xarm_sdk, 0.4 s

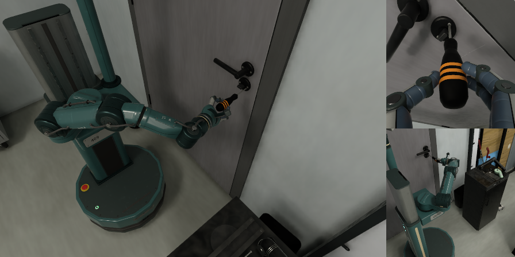R 416 377 950, -26 94 -21, 69 3 -72, 22, tips 0 -17 120, 10 19 123, -10 21 123. Camera 839 -127 1594, -49 41 -77, 64 76 0
arm.set_servo_cartesian([415.8, 377.3, 950.3, -106.6, -41.3, 26.5])
arm.set_gripper_position(178)
arm.move_thumb(0.0, -16.9, 119.9)
arm.move_index(9.7, 18.6, 123.0)
arm.move_middle(-9.7, 20.6, 122.7)

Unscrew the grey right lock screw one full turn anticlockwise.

arm.set_servo_cartesian([411.2, 384.7, 952.1, -121.7, -57.2, 38.4])
arm.set_gripper_position(56)
arm.move_thumb(0.0, 4.2, 111.3)
arm.move_index(9.7, -0.3, 115.3)
arm.move_middle(-9.7, -0.7, 115.0)
